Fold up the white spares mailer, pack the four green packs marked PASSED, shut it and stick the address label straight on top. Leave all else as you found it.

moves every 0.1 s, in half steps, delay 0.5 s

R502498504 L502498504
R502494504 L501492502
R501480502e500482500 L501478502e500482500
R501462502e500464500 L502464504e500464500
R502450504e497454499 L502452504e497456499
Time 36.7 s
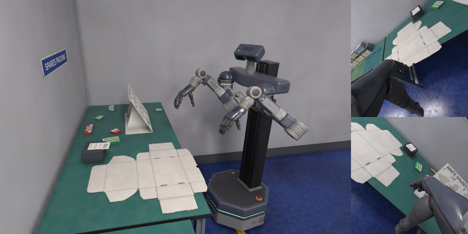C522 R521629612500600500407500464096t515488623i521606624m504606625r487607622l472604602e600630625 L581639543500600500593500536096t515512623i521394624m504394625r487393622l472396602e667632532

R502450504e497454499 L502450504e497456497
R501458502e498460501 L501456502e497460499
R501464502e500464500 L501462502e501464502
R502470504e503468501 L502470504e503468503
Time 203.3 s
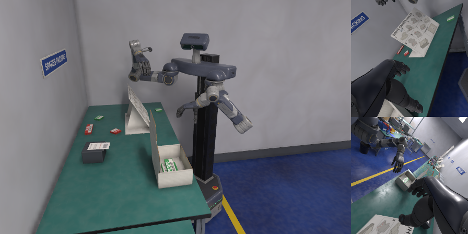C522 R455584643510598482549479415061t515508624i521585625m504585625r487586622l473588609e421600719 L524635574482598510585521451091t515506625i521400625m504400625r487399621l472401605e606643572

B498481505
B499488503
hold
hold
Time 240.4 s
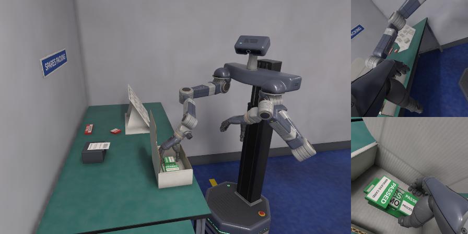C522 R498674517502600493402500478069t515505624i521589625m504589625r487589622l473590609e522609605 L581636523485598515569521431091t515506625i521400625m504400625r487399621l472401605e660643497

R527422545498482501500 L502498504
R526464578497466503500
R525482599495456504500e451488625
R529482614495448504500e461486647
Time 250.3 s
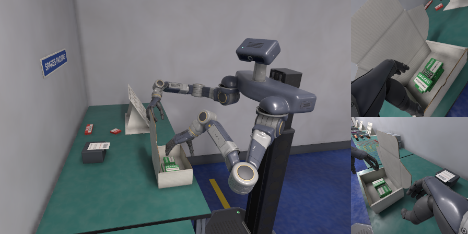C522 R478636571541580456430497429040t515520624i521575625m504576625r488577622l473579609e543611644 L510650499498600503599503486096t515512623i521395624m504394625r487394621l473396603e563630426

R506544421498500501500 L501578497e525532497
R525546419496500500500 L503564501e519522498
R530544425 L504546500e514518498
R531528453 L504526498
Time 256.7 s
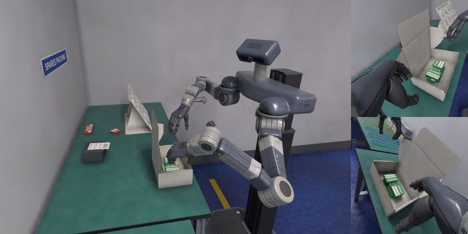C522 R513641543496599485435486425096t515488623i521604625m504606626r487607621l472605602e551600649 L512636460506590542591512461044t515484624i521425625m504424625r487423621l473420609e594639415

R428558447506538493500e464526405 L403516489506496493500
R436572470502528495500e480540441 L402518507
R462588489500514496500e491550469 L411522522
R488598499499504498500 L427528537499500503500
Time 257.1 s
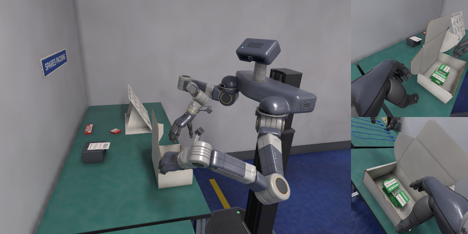C522 R515645522495600495417493445096t515488623i521604625m504606626r487607621l472605602e521593621 L504636447514580558596505471043t515482624i521424625m504424625r487423621l473421609e590635414

R501598502e499556494 L456534557501500502500
R503590501e500544491 L480540573503498501500
R503572501 L490544579502498499500
R502548504 L496538570502500499500
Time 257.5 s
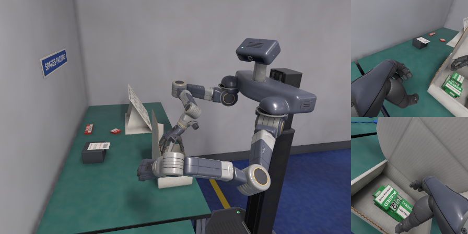C522 R500659512499600500405500468096t515488623i521604625m504606626r487607621l472605602e511597598 L483640444516577562596501473044t515483624i521424625m504423625r487423621l473421609e574628417

R502526505 L512520545
R502522505 L525510522
L529506511
L531504510e528516490
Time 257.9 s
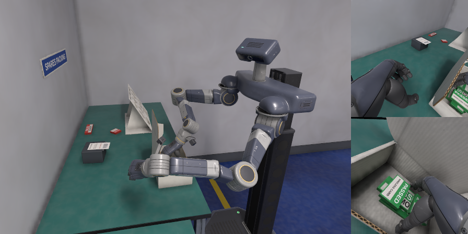C522 R500680511500600500405500468096t515488623i521604625m504606626r487607621l472605602e511608596 L474649457516576564596502474044t515483624i521424625m504423625r487423621l473421609e566629424

Rt501500500 L539500513501500497500e532516488
Rm501502502 L546498519503500497500e533520492
L545496528506500495500e533524496
L540490535511500495500t503505501e525522502
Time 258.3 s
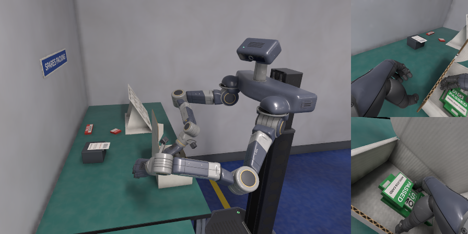C522 R500681511497600499405497468096t515488623i521604625m504606624r487607621l472605602e511611595 L478653466516575564596502473044t515483624i521424625m504423625r487423621l473421609e568636426

Rt501502501m501503502 L527482540517502494500t504506501e512518508
Rm501503502 L513474544523502492500t505506501e499514512
L500466544526500490500e488508512
Rm501504501 L491462539527500492500t505502500
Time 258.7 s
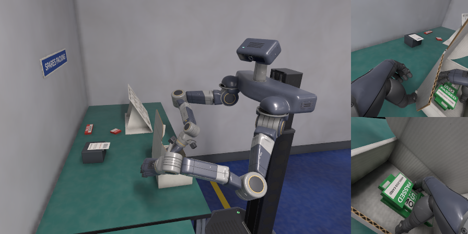C522 R499682511497600499405497468096t515487622i521604625m504605624r487607621l472605602e511611595 L486653469517574565597501474040t512479624i521424625m504423625r487423621l473421609e575640424

L487460534529500491500t505500500
Rt502501500 L484460533531500491500t504500500
L481464535532500492500t501492499i500503499m500502499r500506500l500506500
Rm501504501 L480472533530498493500t500489499i500504500
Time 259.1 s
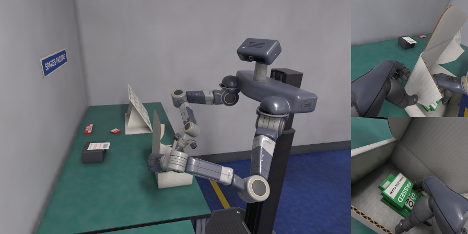C522 R500681511496600499405496468096t515488623i521604625m504605625r487607621l472605602e511611595 L491648477520564574596500474046t513485625i521423625m504423625r487423621l473421609e578644425

Rm501505501 L488486521517498494500
L495496509505500498500t501492499i500504500m500502500
Rt502502500 Lt502493499i500504499m500503500r500502500l500502500
Rt502503500m501505500 Lt502493499i500505499m500503500r500502500l500503500
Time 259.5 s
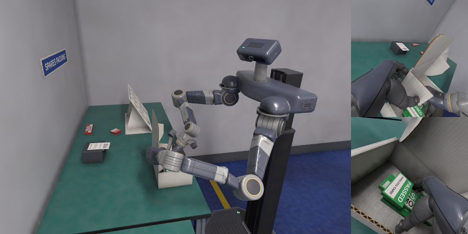C522 R500681511496600499405496468096t515488623i521604625m504605625r487607621l472605602e511611595 L489639485524544586596500473050t515488625i521423625m504423625r487423621l473421609e574645428

L500500500t502496500i500504500r500503500
Rt502504501m501505500 Lt501499500i500502500l500502500
Rt502505501 Lr500502500l500502500
Rt502505502 L497500499t501497500i500505499m500502500
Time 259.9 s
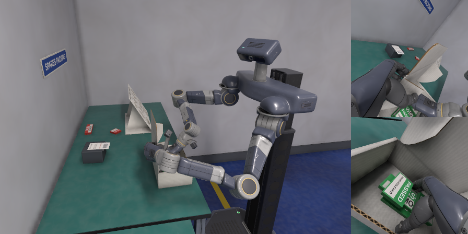C522 R500681511496600499405496468096t515488623i521604625m504606626r487607621l472605602e511611595 L487636489525534591596500474039t514480624i521426625m504426625r487429621l473427609e572647431

L497498497504496498500t501490499i500508499m500503500r500501500
L496498495508494499500t502484497i500510498m500504499
Rt502504501 L495496494510492498500t502484496i500509498
L494496492510492498500t502486496i500512497m500505499r500503500l500503500
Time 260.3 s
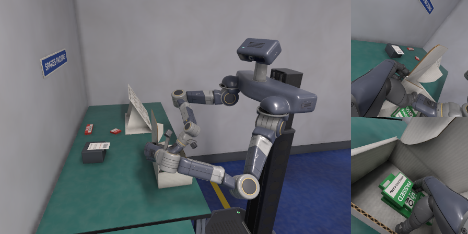C522 R500681511497600499405497468096t515488622i521604625m504607625r487607621l472605602e511611595 L487636489525534591596500474035t515478624i521428625m504428624r487432621l473430609e572647431

L497498493510494498500t501491498i500511498m500505500r500504500l500504500
L495498494508494499500t500494499
L495496494508494499500t500492498i500509498m500503500r500502500l500502500
R499516503m500503501 L497496493508494499500t500491497m500502499
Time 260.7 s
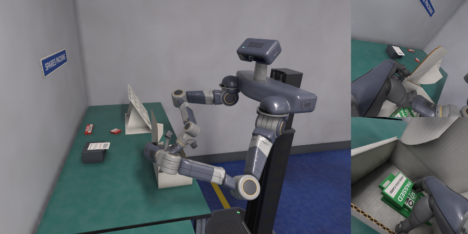C522 R500681511497600499405497468096t515488623i521604625m504607625r487607621l472605602e511611595 L486635488522530593597500477024t515471623i520432625m504432624r487433621l473431609e572648432

R499496503 L498498495t501487496i500509497m500505499r500504500l500504500
R499468503t501502500e499478507 Lt501487495i500511496m500505499
R501428502m500499500e498452510 Lt501486495i500512496m500505500r500504500l500504500
R505414502t498497500m500497500 L507496501500500500500t501484494i499514495m500504499r500503500
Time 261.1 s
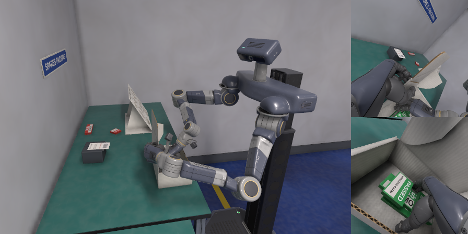C522 R500681511497600499405497468096t516489623i521604625m504607625r487607621l472605602e511611595 L485634487518524595598500482010t516464622i521440624m504437624r487437621l473435609e574651433

R505448502t498496500m500497499 Lt502482493i499514495m500505499l500502500
Lt502480492i499515494m501506498r500502500l500502500
R501500502 Lt502479491i499516494r500502500l500502500
Lt502480492i499515495m501506498l500502500
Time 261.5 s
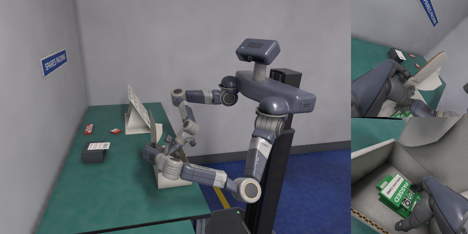C522 R499677511499600500405499468096t517492623i521604625m504610626r487607621l472605602e511609596 L484634486516521597599500484006t515462622i521440624m504441623r487440621l473438609e575652433

Lt502479492m500507498r500502500l500502500
Li500516494m500508497r500502500
R502500504 L502498505t502478491r501504498l500502500
R500500504
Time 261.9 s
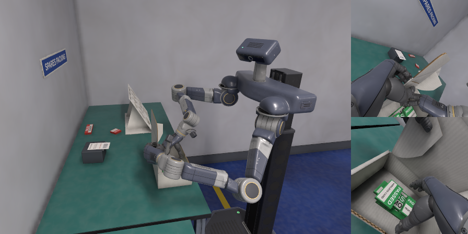C522 R500667512500600500405500468096t515488623i521604625m504607625r487607621l472605602e511603597 L484634486515521597599500484006t515463622i521442624m504442624r487443622l473441609e576652433

L502500505
hold
hold
R506450504t500501500i500498500m500498500r500498500l500499501 Lt503476490m500508496r500502499
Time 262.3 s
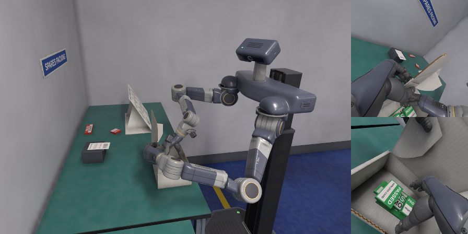C522 R500668512500600500405500468096t515488623i521604625m504607625r487607621l472605602e511603597 L484634486515521597599500484005t515463623i521442625m504443624r487444622l473443609e576652433

R519404507499496503500t500504501i500495501m500494500r500495500l500496502e505448515
R555400526498480505500t500504501r500495500e514442542
R587420546495464509500t500504501i500501499m500499500r500495500e527458574 Lt503475489i499516493m501509496e499494494
R573444575493456508500t500511502i500503499m500499500l500498501e552484621 Lt503471487i499518492m501511495r500503499
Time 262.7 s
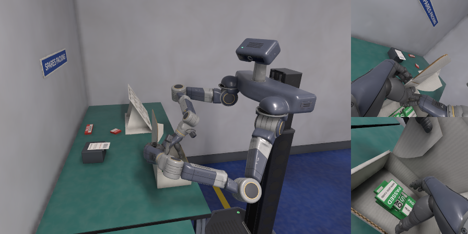C522 R500668512500600500405500468096t515488623i521604625m504607625r487607621l472605602e511603597 L484634487515521597599500484005t515463623i521443624m504443624r488445621l473444609e576652433

R544464592489454505500t500503500i500505498m500498500l500501500e585530664 Lt504468484i499520491m501512494
R518476599487456501500t500506501l500499501e615586672 L501498502t504469485
R499480599487460501500t500513501i500499500m500494500e640608650 Lt502476490i499515494m500510495
R486484596486464502500t500499500i501505498m500499500 Lt504473488i504517493m500510495r501503499
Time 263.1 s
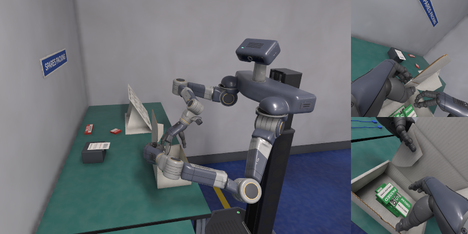C522 R507650516497600498409497459092t515491624i521596627m504601625r488602621l472601604e512594602 L484634487516521597599500484005t515463623i521443625m504443624r488444621l473444609e576652434

R481486594485466500500t500494499i501504498 Lt505469485i503519492m501511494
R479484595487464501500e617576540 Lt505466482i500520490m501512493r501504499
R480486597487462501500e582592507 Lt502472487i498516493m501510495r500502499
R470490595486456502500i500504498 Lt501476490i497513495m500509496
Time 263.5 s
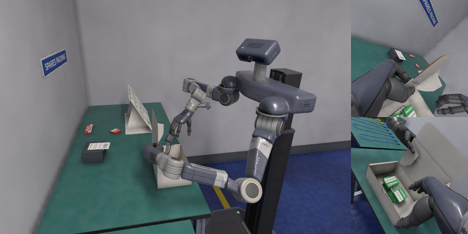C522 R515643535495599489428489432085t515498625i520596627m504600625r488600621l472601604e529600633 L484634487515521597599500484005t514463623i516444624m504443624r487445621l473444609e576652433

R453496591483448506500i500504498
R428504565481444511500i500504498
R406516525481442515500 Lt501474489i499515493m501509495
R397524491483446516500i500505498e381494446 Lt502470486i500517492m501510494
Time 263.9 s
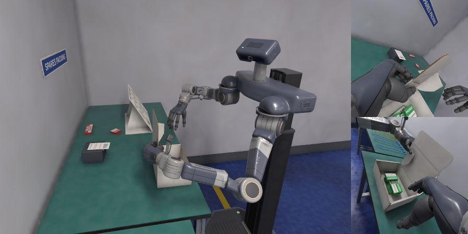C522 R511639555498597478448480417086t515495625i521595627m504599625r488600621l472600605e560618651 L484634487515521597599500484004t516464623i523444624m504444623r488446621l473444609e576651433

R399524475487454515500i500505498e383478439 Lt503467483i500519491m501511493r501503499
R433514462492470510500 Lt502474489i499514494m500509495r500501500
R481504449i500504498 Lt500474488i496513494
R520500447502498504500i500504498 Lt500470485i494514493m500509495r500502500
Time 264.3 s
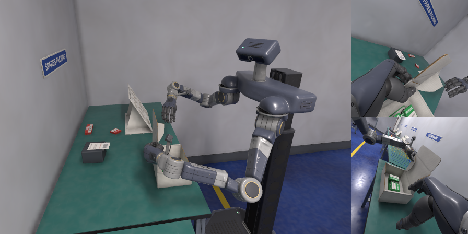C522 R500638571503594465478467408087t515495624i521595627m504599625r488600621l472600605e562631647 L484634487515521597599500484005t516464624i520444625m504444624r487445621l473444609e576651433

R541498449i500504498e506512499 Lt501474489i498514494m501509496
R542498452e507510501 Lt502470486i499516493m502510495r501503499
R535500451e500510496 Lt503467483i499518491m502511494r501504498
R530506465i501505497e505514496 L512500503499500512500t503469485i498517492
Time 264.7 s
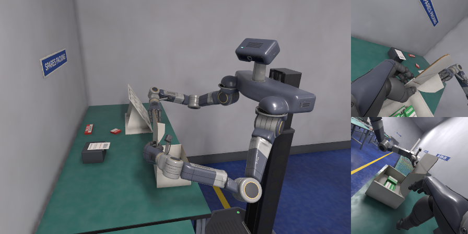C522 R480642565507589456513455411087t515495624i521595627m504599625r488600621l472600605e539630635 L484634487515521597599500484004t516464624i524445625m504445623r488446621l473444609e576651433

R534516487e517518503 L532500508493500529500t501476490i498513495m500509496r500502499
R534524502i500503498m499501500 L546502510491500539500t502475489i501514494m500509495
R534528507 L550508513490502542500t503471487i501516493m500510495
R529530507 L548512514491502544500t504467484i500519491m501511494r500502499
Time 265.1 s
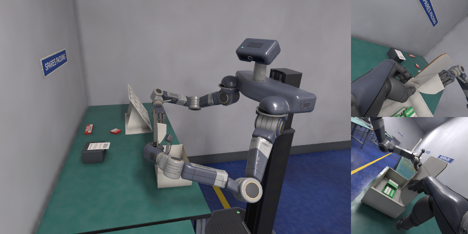C522 R487642554506590457513456411087t515495624i520595627m504599625r488600621l472600605e540632634 L484634487515521597599500484004t515464624i522444625m504445623r488446621l473444609e576652433

R527532506 L545518513491502544500t504466483i500520491r500502499
R522534505 L545520513488502543500t501466482i496519491r500503499
R522534505 L545522513488502543500
R520536504e522516501 L541528512490502542500
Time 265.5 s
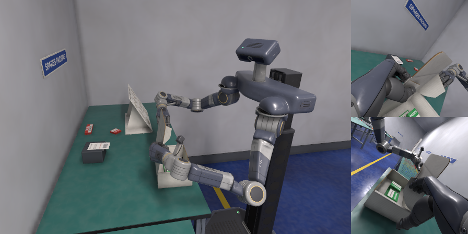C522 R493646552506590457513456411089t515495624i521599625m504599625r488600621l472600605e544636635 L491634488509528595596521484004t515463623i519444625m504445623r488447621l473444609e581657435

R515538504e520514500 L537532514490502542500
R510528502m500502500 L525526513492502532500
R504512500 L512514508496502515500t499466482r501503499
hold
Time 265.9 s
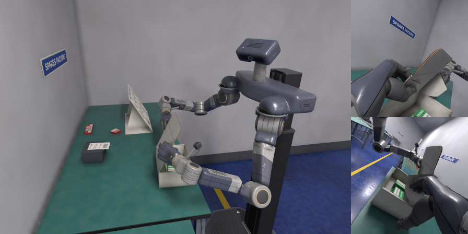C522 R499654553506590456513456411089t515495624i521600625m504599625r488600621l472600605e550642636 L500638490498537593585550482004t518463624i523444625m505445623r488448620l473444609e590666443

Rm500502500
hold
Re499510492
Rm499502500e500526476
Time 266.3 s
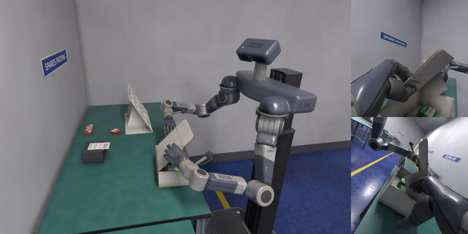C522 R502660554506590456513456411089t515495624i521600625m504599625r488600621l472600605e555646636 L506643491488540591569569479004t518463624i525444625m505445623r488448620l473444609e597671452

Re500536467
Re499538463
R501494506e497530469
R494470536e493500494 Lt498466482i495520490r500504498
R490440551501502497500e484470518
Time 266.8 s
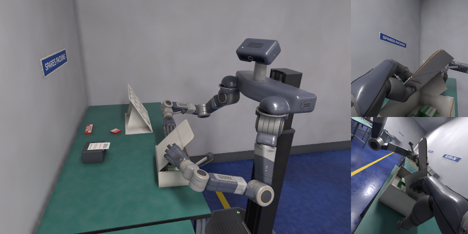C522 R501661554506590457513456411089t515495624i521600625m505599625r488600621l472600605e555647635 L506643491488540591568570478004t518463624i525444625m505445623r488448620l473444609e598672453

R490408511508514494500m500499500e466452526
R493388459515524489500e442444513 Lt499467483i501518492m500511494r501505498
R497380429517528488500e425430503 L499504503
R497378420517532488500e417408500
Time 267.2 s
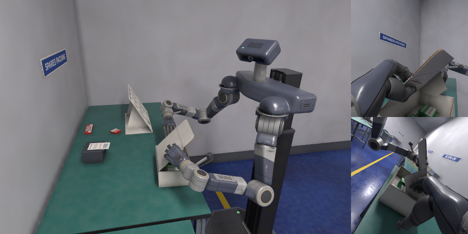C522 R501660554506590457513456411090t515495624i521600625m504599626r488600621l472600605e556654628 L506643491488540591568570478004t518463624i525444625m505445623r488448621l473444609e598672453

R500382417515534489500e416392494
R502394411513538490500
R506430401507550492500
R510466390502560495500
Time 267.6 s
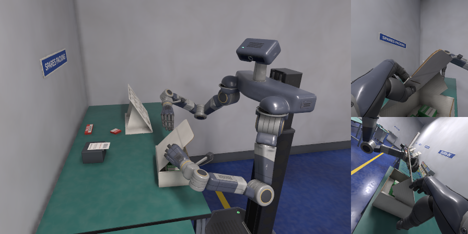C522 R499642556506592461503461408090t515495624i521599625m504600626r488600621l472600605e548645632 L506643492488540591568570478003t516463624i517444624m505445623r487449620l473444609e598672453

R512492389501564497500 Lt498467483
R514502390500564500500e448406429
R516506394498564501500e449406400
R519512401498564501500e454414378
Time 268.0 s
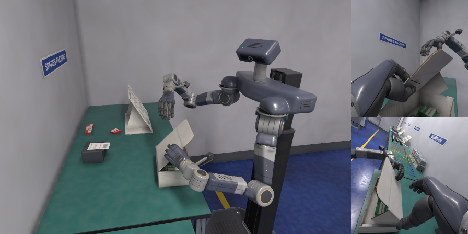C522 R498617538505596472476474406090t515495624i521599625m504600626r488600621l472600605e530622630 L506643492488540591568570478003t516463624i518444624m506445623r488449620l473444609e598672453

R532526424498564501500
R542536452499558503500
R543538483497536508500
R538540502495512513500 Lt497468483m499512493r501506497
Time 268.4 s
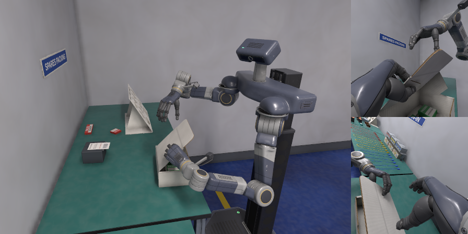C522 R500613514495596474436477426090t515494624i521599625m504600626r488600621l472600605e519603618 L506643492488540591568570478003t516463624i518444624m506445623r488449620l473444609e598672453

R534544513493502519500e497508488
R530550513492500526500e497506484
R519556509490500531500t499496499e497514475 Lt500465483i502515493m502510495
R509558505490500531500t497495499e494522476
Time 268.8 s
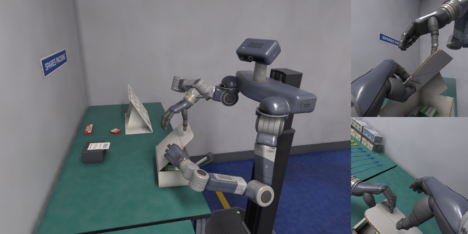C522 R507618497483596478410476462090t515495624i521599625m504600626r488600621l472600605e511588591 L506643492488540591568570478003t516463624i518444624m506445623r488449620l473444609e598672453

R492556501495498522500e495524489 Lt502463482i502511495m502509495
R473550499499500512500e496522502 Lt503462481i500510496
R459540497t496499500e499516512 Li500509496r501508496
R456528496502500504500t496500500
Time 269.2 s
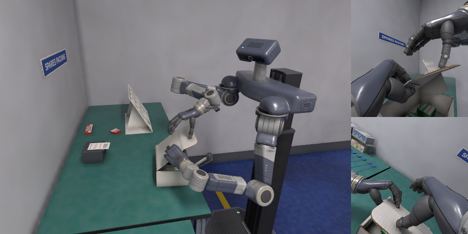C522 R513626498468591474413461470087t517497625i521599625m504600626r488600621l472600605e511588585 L506644492488541591568569477004t513466624i518447623m503447622r488448621l473444609e598672453

R471518498t496502500
hold
Rt497506501
R495504504t497506501
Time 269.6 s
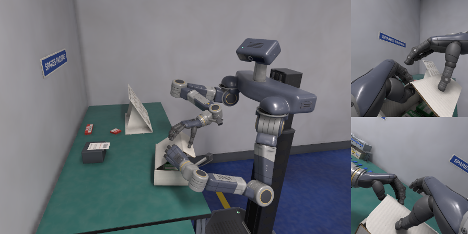C522 R512635497455584469420447472091t517493624i521599625m504600626r488600621l472600605e510592582 L506644492488541591568570478004t512467624i521449623m505447622r488447621l473444609e598672453

Rt497507501 Lt503464482i499511495
Rt498507501
hold
Rt498506501
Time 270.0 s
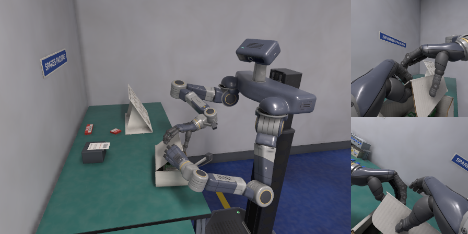C522 R506639496454583469421446472095t515490623i521599625m504600626r488600621l472600605e510593584 L506644492488540591568570478004t513465624i521447624m505447622r487448621l473444609e597672453

Rt498506501
Rt498506501 Lt504464482r502508496
R500508504 L509504505497502503500
R504522505t499506502 L516514506494502516500
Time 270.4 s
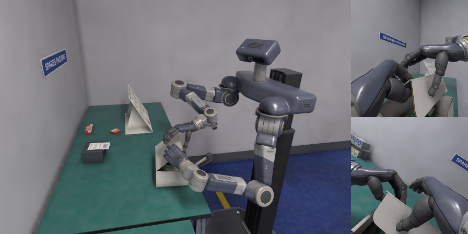C522 R506639496454583469421446472092t514492624i521599625m504600626r488600621l472600605e510593584 L506644492488540591569570478004t513465624i521446624m505446622r487448620l473444609e597672453

R510534507t499506502 L521522508492502526500e518506520
R512538508 L524526509493502527500e519506522
R511540506t499506501 L522528510492502530500e517508523
R510540507 L520530511492502530500
